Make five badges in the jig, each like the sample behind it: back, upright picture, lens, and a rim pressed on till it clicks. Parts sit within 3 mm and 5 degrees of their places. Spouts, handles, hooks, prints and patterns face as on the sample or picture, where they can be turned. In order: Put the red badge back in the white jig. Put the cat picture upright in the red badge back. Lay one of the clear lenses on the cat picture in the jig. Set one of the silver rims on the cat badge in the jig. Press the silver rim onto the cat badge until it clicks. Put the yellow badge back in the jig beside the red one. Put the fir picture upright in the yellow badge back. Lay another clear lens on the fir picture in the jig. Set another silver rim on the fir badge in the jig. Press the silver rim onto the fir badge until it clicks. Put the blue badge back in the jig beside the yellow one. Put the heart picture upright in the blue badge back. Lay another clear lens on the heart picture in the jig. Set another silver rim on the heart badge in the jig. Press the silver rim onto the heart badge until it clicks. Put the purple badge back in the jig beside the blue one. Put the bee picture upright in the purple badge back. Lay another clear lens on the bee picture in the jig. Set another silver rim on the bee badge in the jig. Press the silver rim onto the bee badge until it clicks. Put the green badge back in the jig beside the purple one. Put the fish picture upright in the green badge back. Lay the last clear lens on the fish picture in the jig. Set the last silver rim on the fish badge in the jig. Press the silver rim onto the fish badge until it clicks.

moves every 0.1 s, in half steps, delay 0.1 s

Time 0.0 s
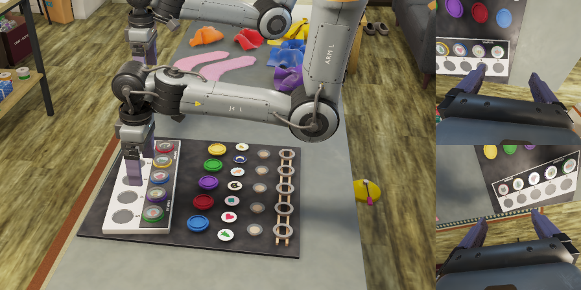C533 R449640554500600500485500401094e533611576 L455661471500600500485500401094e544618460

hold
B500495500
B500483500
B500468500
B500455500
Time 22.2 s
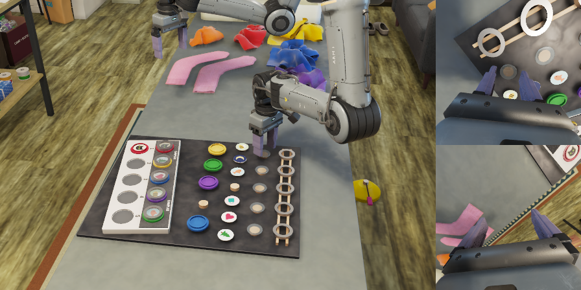C533 R460655621500600500431500428094e545627627 L532703552500600500429500430050e567628471

L500516500
L500508500
hold
hold
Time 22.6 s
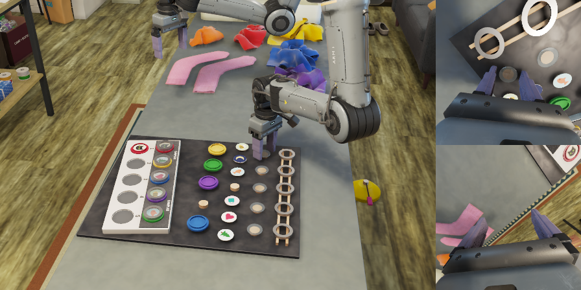C533 R460655621500600500431500428094e545627627 L531707552500600500429500430050e567628472

L500500500500500500486
hold
hold
hold
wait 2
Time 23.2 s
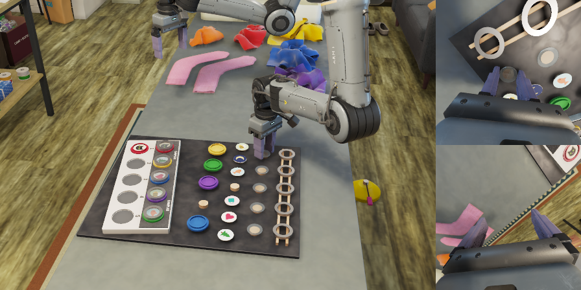C533 R460655621500600500431500428094e545627627 L531707552500600500428500430037e567628472

L500500500500500500497
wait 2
L500488500
L494474500
L475462502
L451458504
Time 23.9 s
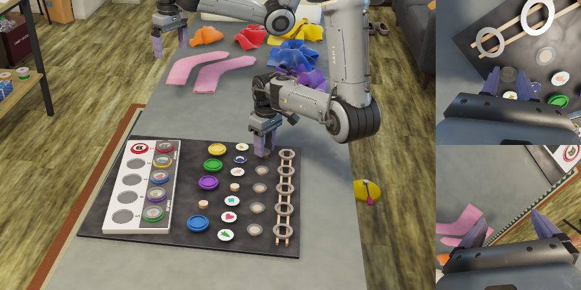C533 R460655621500600500431500428094e545627627 L531704552500600500429500430037e567628472

L422464506
L399478508
L388490507
L388496507
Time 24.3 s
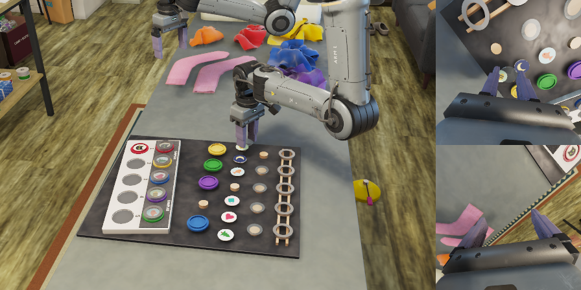C533 R460655621500600500431500428094e545627627 L515697553500600500429500430037e567630480

L388500507
L388500507
L388498507
L388498507
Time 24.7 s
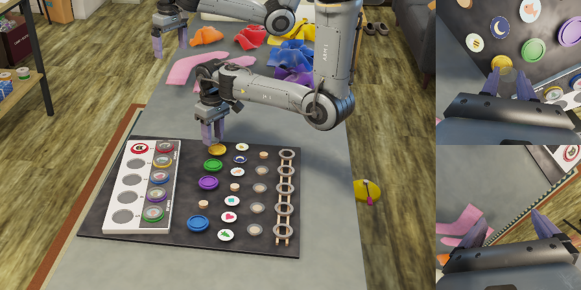C533 R460655621500600500431500428094e545627627 L490696554501600500428500430037e558633495

L388500507
L388500507
L390500506
L390502506
